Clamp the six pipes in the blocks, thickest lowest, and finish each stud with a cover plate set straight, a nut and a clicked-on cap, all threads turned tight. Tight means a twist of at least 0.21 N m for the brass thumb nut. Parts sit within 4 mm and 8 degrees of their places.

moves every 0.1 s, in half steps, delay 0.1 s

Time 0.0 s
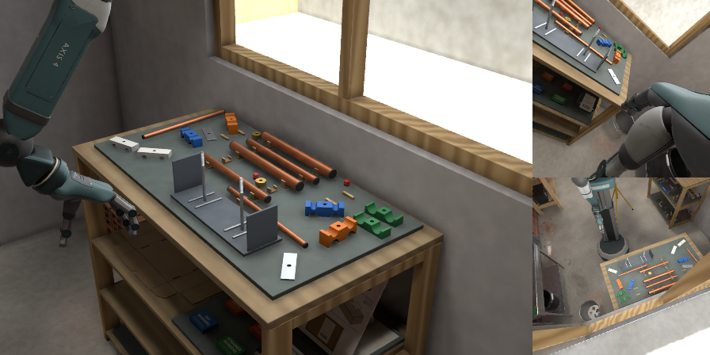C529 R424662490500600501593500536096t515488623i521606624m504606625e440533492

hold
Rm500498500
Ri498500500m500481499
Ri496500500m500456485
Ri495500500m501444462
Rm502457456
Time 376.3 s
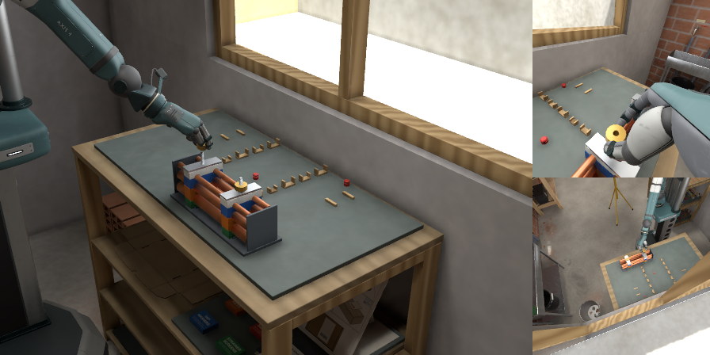C529 R460672604534585541577500437013t515528624i515566625m506544563e355567604

R496508502
R498510501
R498512501
R498510501
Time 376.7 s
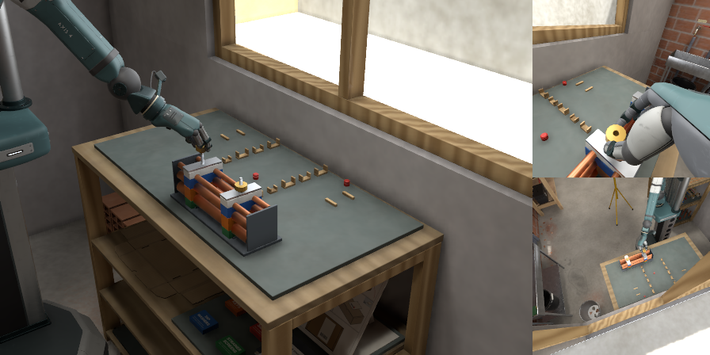C529 R459674605533585540578499437013t515528624i515566625m506544563e356568604

R500510500
R500510500
R500510500
R500510500
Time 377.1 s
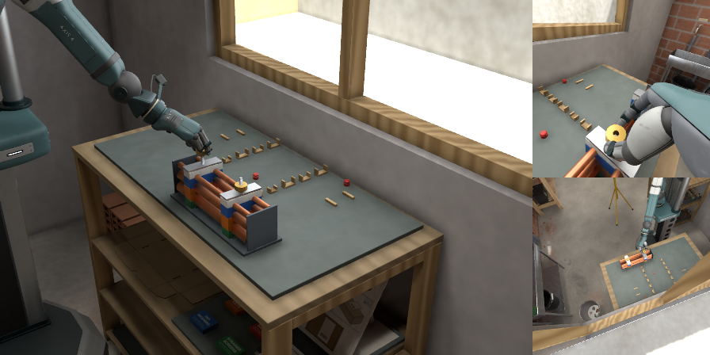C529 R459676605533585540578500437013t515528624i515566625m506544563e357569604

R500510500
R500510500
R500512500
R500512500
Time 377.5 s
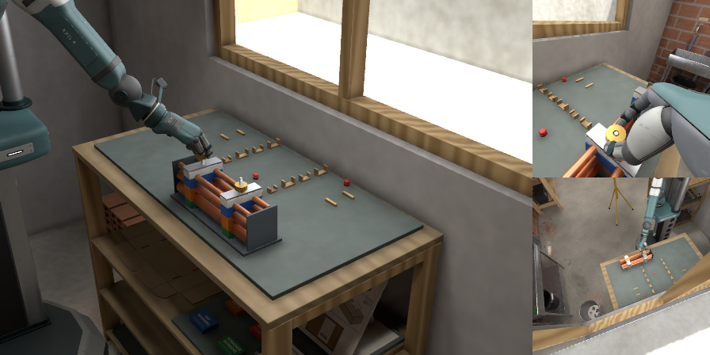C529 R459678605533585540578499437013t515528624i515566625m506544563e359570604

R500510500
R500508500t502511497m500501500
hold
hold
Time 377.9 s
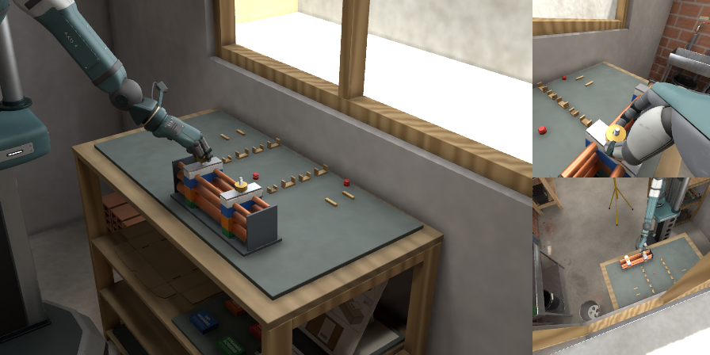C529 R459680605533585540578500437013t515528624i515566625m506545563e360571604

hold
R500500500t501505499i501495499
Rt500500501i500499500
Rt500498500i500502500
Rt500496500i500504500
Rt500492499i500508500m500499503
Rt500492499i500508500m500499507
Rt500495500i500504500m500498508
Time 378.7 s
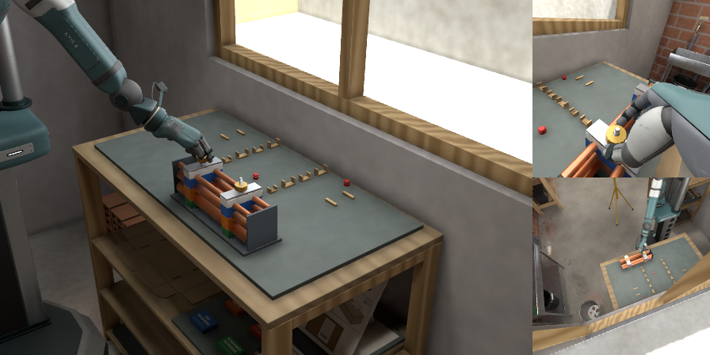C529 R459680605533585540578499437022t515522624i515573625m506544564e360571604

Rm500499507
R500500500496498502500m500500505
R500500500491492505500
R503498501485484506500
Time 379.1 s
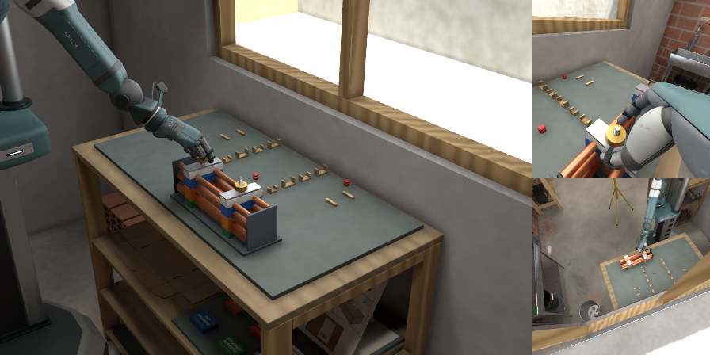C529 R459681605532586540579499439026t515518624i515575625m506543573e360571604

R504498503479478507500
R504498503475474509500
R504498503476474510500
R504498503476474510500
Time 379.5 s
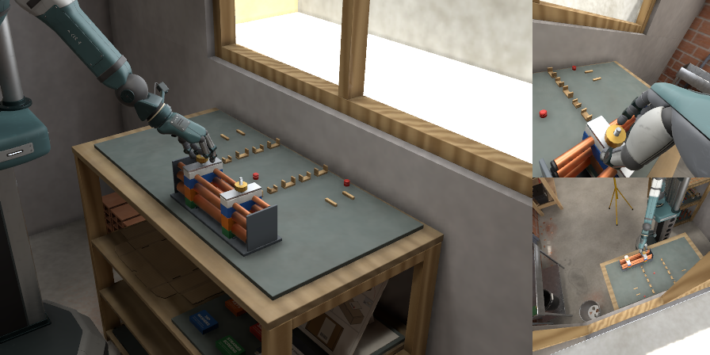C529 R460681605521593530588496453026t515518624i515575625m506544574e360571604

R502498504476472510500
R502498504477472508500
R502500504477472508500
R503500505478472509500
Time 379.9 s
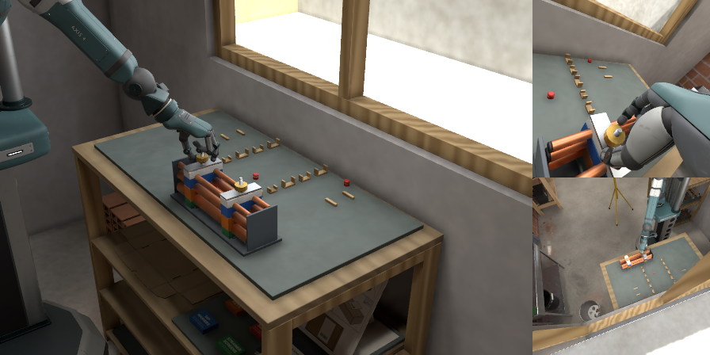C529 R460681605510598516596495472026t515518624i515575625m506544574e361571604

R503500505478472509500
R504498503481474508500
R501498502485480506500
R494500492490488503500
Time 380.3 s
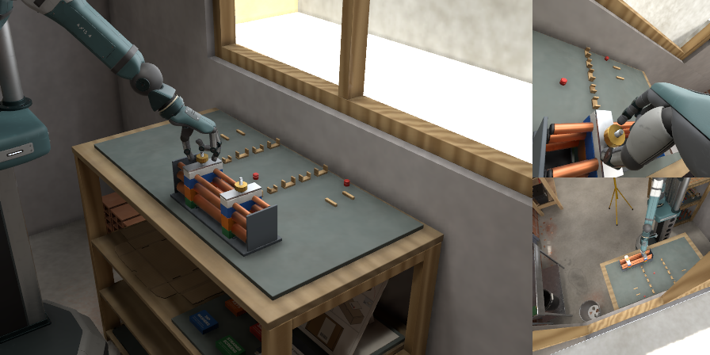C529 R460681605501600503600499492026t515518624i515575625m506544574e362572605

R479500477496500502500
R468500474
R462498484500504500500
R462500497
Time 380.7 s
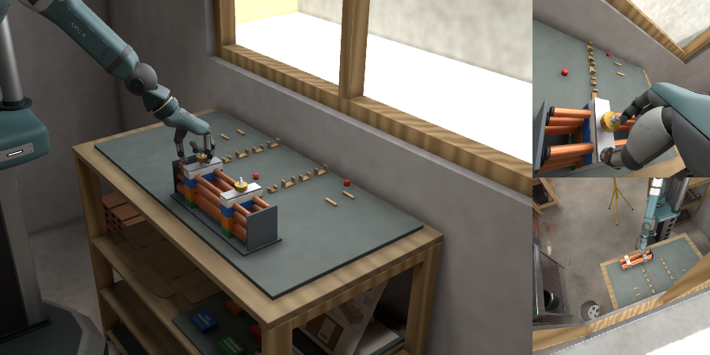C529 R455681601500600500600500494026t515518624i515575625m506544574e360571604

R465500507500500500500
R471502518500496500500
R480500526
R492500531501494502500i502497500
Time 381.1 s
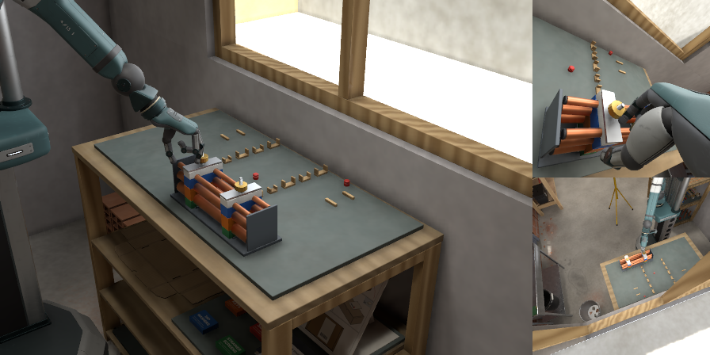C529 R449681602501600500600499494026t515518624i514576625m506544574e356568604

R505500536500492500500i502499501
R519502531
R528502524500496500500i501505501
R533502512i500508501
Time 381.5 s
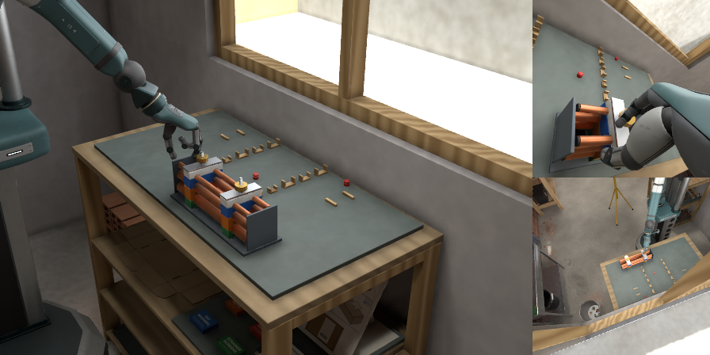C529 R450680608501600500600499498022t515518624i516567625m506544574e356568606

R536502499i499511501
R531502486500502500500i498513501
R524502472500506500500i498513501
R510500463500508500500i498509500
